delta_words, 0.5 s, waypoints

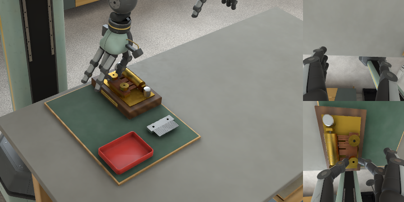R -46 748 979, -7 100 -6, -69 -9 -72, 18, tips 0 -19 144, 23 81 144, 0 17 146, -23 88 140. L 254 652 1241, 0 100 0, -80 0 -60, 126, tips 0 76 145, 23 -74 147, 0 -74 147, -23 -74 147. Base. Camera 830, 6 65 76, 100 -8 0

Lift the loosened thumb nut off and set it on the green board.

R left 1 up 2 away 1 tipaway 1 ccw 66 close 15t500509497i500497501m500487495r500500500 L right 0 tipaway 0 B500500500
